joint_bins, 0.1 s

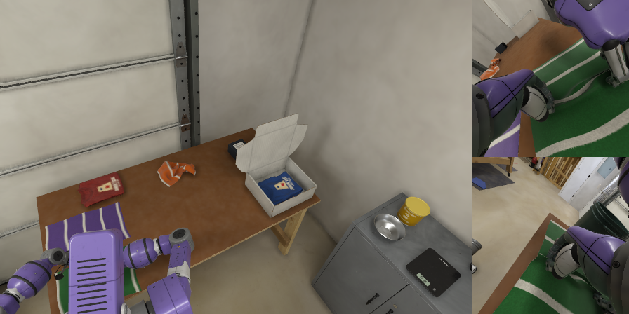R joints 95 31 -94 110 73 -46 -12, 382 54 12, 0 0 -100, 0 100 0, 1, tips 17 47 117, 20 61 122, 4 65 123, -13 70 121. L joints 99 34 -90 77 109 -53 -59, 532 59 12, 0 0 -100, 0 100 0, 0, tips 17 -49 116, 20 -61 122, 4 -65 122, -13 -71 122. Torso joints 409. Base. Camera -266 -147 1390, 58 -41 -70, -51 -86 8

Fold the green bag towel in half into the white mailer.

128 128 128 128 128 128 128 0 127 123 130 128 130 129 128 128 129 128 127 128 127 127 128 126 128 128 127 0 127 133 130 128 126 130 128 127 129 128 129 128 128 128 128 128
